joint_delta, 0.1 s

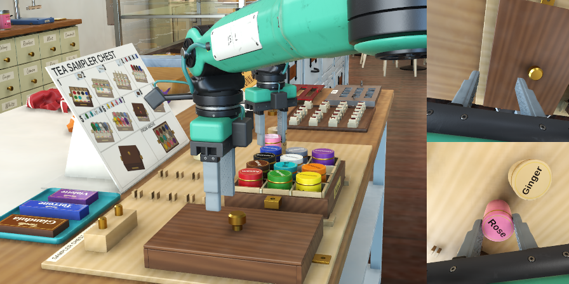R joints 98 44 -113 105 -89 72 -75, 568 -217 67, 0 0 -100, -71 -70 0, 43. L joints 114 64 -121 116 95 -77 48, 509 348 132, 0 0 -100, -1 -100 0, 55. Torso joints 556. Base. Camera 231 1196 451, 31 -92 -26, -95 -31 -3

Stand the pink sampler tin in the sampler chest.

R507503504503506507499492 B500500500
